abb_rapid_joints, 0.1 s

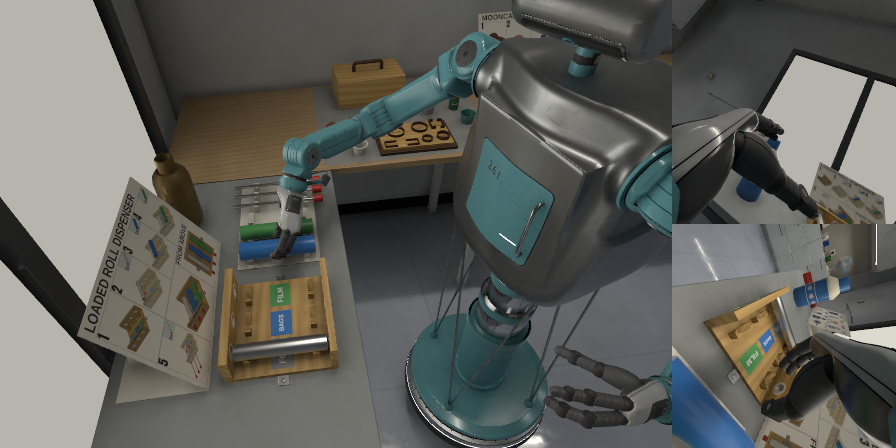R joints 34 40 -31 96 60 -57 -61, 552 -233 903, 47 -13 -87, 25 97 -1, 54, tips 15 13 125, 21 81 126, 4 81 125. L joints -58 21 33 131 -9 37 116, 268 320 1063, 61 -79 -7, -73 -53 -43, 96, tips 15 12 123, 21 -106 124, 4 -106 125. Torso joints 350. Base. Camera 650 472 1660, -24 -66 -71, -93 37 -4
T_ROB_R: MoveAbsJ [33.9,39.6,-30.9,95.6,59.6,-57.0,-60.6], vmax, fine, tool0;
T_ROB_R: g_MoveTo 53.7;
T_ROB_R: Set_thumb [15.1,12.6,124.6];
T_ROB_R: Set_index [20.8,81.1,125.8];
T_ROB_R: Set_middle [3.9,81.3,125.1];
T_ROB_L: MoveAbsJ [-58.1,20.6,33.1,130.8,-9.3,36.9,115.6], vmax, fine, tool0;
T_ROB_L: g_MoveTo 96.0;
T_ROB_L: Set_thumb [15.1,11.9,123.1];
T_ROB_L: Set_index [21.2,-105.6,124.3];
T_ROB_L: Set_middle [4.1,-106.1,125.3];
Set_torso [349.6];
Set_base [0.0,0.0,0.0];

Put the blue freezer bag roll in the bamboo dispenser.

T_ROB_R: MoveAbsJ [29.9,44.9,-27.0,95.3,65.2,-56.6,-66.7], vmax, fine, tool0;
T_ROB_R: g_MoveTo 53.9;
T_ROB_R: Set_thumb [15.2,12.8,124.5];
T_ROB_R: Set_index [20.7,81.4,125.8];
T_ROB_R: Set_middle [4.0,81.7,125.1];
T_ROB_L: MoveAbsJ [-58.1,20.6,33.2,130.9,-9.3,36.9,115.6], vmax, fine, tool0;
